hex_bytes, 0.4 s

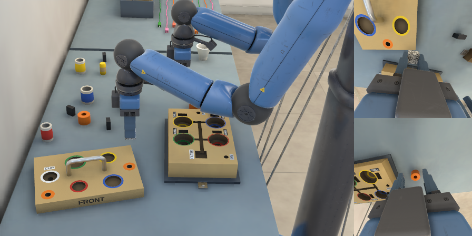R 40 725 1291, 0 100 -1, -2 1 100, 50. L -98 735 1035, -1 100 1, -9 -1 100, 29. Base. Camera 827, 2 56 83, 100 -4 0

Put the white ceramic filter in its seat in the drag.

AE6B878768008008007785046E379C81480483AFBE800800800
